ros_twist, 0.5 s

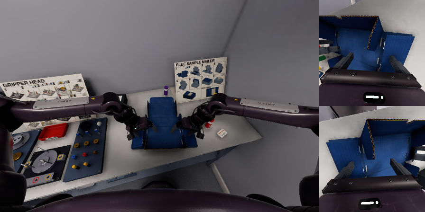R 429 -128 43, -1 41 -91, -3 91 41, 110. L 421 74 58, 2 -42 -91, -3 91 -42, 110. Base. Head 0 49. Camera 133 1 625, 66 0 -75, 0 -100 0

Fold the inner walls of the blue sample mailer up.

right_twist: {linear: {x: 0.002, y: -0.020, z: 0.019}, angular: {x: -0.09, y: 0.00, z: 0.00}}
right_gripper: {position: 0.110}
left_twist: {linear: {x: 0.001, y: 0.014, z: -0.005}, angular: {x: 0.10, y: 0.00, z: 0.00}}
left_gripper: {position: 0.110}
cmd_vel: {linear: {x: 0.000, y: 0.000}, angular: {z: 0.000}}
head: {pan: 0.00, tilt: 0.00}
